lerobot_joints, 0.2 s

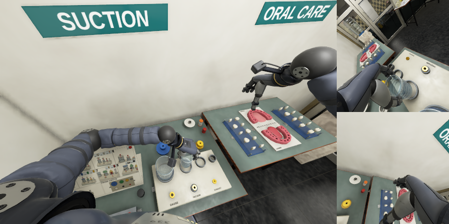R joints 74 54 -52 109 61 -91 45, 563 -258 1228, 0 1 -100, 100 1 0, 96, tips 15 -12 123, 21 106 124, 4 106 125, -13 107 122, -28 104 102. L joints 47 29 -77 115 52 -59 1, 371 -38 956, 0 0 -100, -19 98 0, 53, tips 16 -12 125, 24 -80 125, 6 -80 125, -10 -43 56, -22 -42 50. Torso joints 828. Base. Camera 129 14 1540, 67 13 -73, 19 -98 0
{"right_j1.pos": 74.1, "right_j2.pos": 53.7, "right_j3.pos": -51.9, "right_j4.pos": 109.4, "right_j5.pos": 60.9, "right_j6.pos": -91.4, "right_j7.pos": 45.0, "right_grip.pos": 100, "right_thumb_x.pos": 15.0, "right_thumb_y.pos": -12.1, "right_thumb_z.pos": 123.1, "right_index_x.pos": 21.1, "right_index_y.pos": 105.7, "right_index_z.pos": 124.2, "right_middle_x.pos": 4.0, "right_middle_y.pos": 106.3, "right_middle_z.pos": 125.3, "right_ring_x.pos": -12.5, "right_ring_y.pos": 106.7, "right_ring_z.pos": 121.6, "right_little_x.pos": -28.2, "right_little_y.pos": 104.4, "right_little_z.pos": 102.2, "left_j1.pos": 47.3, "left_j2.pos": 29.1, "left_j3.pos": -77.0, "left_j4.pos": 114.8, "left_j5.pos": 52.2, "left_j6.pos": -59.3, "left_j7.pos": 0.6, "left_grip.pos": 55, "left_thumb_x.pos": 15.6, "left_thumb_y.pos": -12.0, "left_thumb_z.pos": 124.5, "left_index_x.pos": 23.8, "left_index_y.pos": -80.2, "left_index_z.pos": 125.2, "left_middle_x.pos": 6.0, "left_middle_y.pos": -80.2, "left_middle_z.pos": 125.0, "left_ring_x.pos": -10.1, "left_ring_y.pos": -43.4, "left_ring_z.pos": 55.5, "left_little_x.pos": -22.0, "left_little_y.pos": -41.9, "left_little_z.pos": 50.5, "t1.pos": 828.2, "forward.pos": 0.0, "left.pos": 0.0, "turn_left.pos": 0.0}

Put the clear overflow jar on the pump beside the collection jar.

{"right_j1.pos": 74.1, "right_j2.pos": 53.6, "right_j3.pos": -51.8, "right_j4.pos": 109.4, "right_j5.pos": 60.9, "right_j6.pos": -91.4, "right_j7.pos": 45.0, "right_grip.pos": 100, "right_thumb_x.pos": 14.9, "right_thumb_y.pos": -12.0, "right_thumb_z.pos": 123.1, "right_index_x.pos": 21.1, "right_index_y.pos": 105.6, "right_index_z.pos": 124.3, "right_middle_x.pos": 3.9, "right_middle_y.pos": 106.3, "right_middle_z.pos": 125.3, "right_ring_x.pos": -12.6, "right_ring_y.pos": 106.7, "right_ring_z.pos": 121.6, "right_little_x.pos": -28.2, "right_little_y.pos": 104.3, "right_little_z.pos": 102.2, "left_j1.pos": 46.8, "left_j2.pos": 28.1, "left_j3.pos": -77.8, "left_j4.pos": 114.6, "left_j5.pos": 51.2, "left_j6.pos": -59.1, "left_j7.pos": 1.1, "left_grip.pos": 40, "left_thumb_x.pos": 16.6, "left_thumb_y.pos": -30.4, "left_thumb_z.pos": 122.4, "left_index_x.pos": 22.8, "left_index_y.pos": -71.1, "left_index_z.pos": 124.3, "left_middle_x.pos": 6.0, "left_middle_y.pos": -70.0, "left_middle_z.pos": 123.1, "left_ring_x.pos": -10.3, "left_ring_y.pos": -43.6, "left_ring_z.pos": 55.4, "left_little_x.pos": -21.3, "left_little_y.pos": -41.1, "left_little_z.pos": 51.2, "t1.pos": 827.8, "forward.pos": 0.0, "left.pos": 0.0, "turn_left.pos": 0.0}
